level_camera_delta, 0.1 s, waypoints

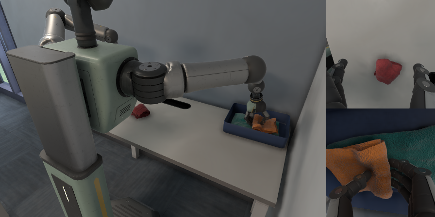R 498 675 963, 25 96 9, -85 17 49, 35, tips 0 -27 145, 23 23 146, 0 25 147, -23 23 146. L -274 570 1174, 0 100 0, 58 0 81, 126, tips 0 76 145, 23 -103 129, 0 -74 147, -23 -101 131. Base. Camera 726, -1 52 85, 100 1 0

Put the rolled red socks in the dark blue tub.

R499500500500500500504t500497501i500505500m500502500r500504500 L500500500501500500500t500500500i500500500m500500499r500499499 B500500500
